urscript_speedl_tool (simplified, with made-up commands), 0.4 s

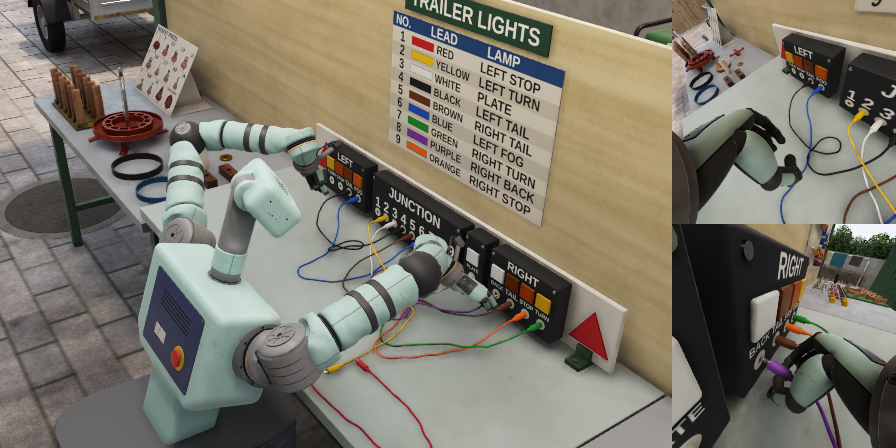R 366 1079 1486, 49 82 29, 54 -3 -84, 2, tips 16 27 91, 15 47 91, 6 38 52. L -31 926 1766, 44 90 -8, 38 -26 -89, 10, tips 14 -23 91, 15 -56 91, 5 -36 62. Base. Camera 1918, 0 50 87, 100 0 0

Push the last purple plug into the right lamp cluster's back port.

right: speedl(in_tool([0.017, -0.001, 0.004, 0.00, 0.00, 0.00]), a=5)
right: rq_move(255)
right: set_thumb([0.000, 0.005, -0.005])
right: set_index([0.000, 0.000, 0.000])
right: set_middle([0.000, 0.000, 0.000])
left: speedl(in_tool([0.000, 0.000, 0.000, 0.00, 0.00, 0.00]), a=5)
left: rq_move(222)
left: set_thumb([0.000, 0.000, 0.000])
left: set_index([0.000, 0.000, 0.000])
left: set_middle([0.000, 0.000, 0.000])
set_base([0.000, 0.000, 0.000])
